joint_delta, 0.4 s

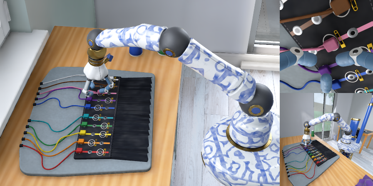R joints 16 50 -24 68 23 61 -153, 594 -288 50, 11 -2 -99, -36 93 -6, 32, tips 0 -24 132, 20 12 133, -21 12 133. Torso joints 519. Camera 545 1085 1245, -7 -75 -66, -99 11 -2

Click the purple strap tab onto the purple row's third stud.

R480530504465502502533498t500502500i498499500m501499500 T501
